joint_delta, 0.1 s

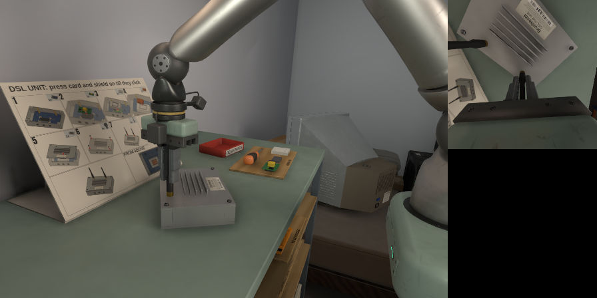R joints -23 35 -8 94 6 51 110, 567 164 93, 0 0 -100, -99 12 0, 14. Torso joints 475. Base. Camera 228 651 322, 39 -88 -28, -91 -42 4

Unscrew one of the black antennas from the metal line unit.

R497499494502504500522486
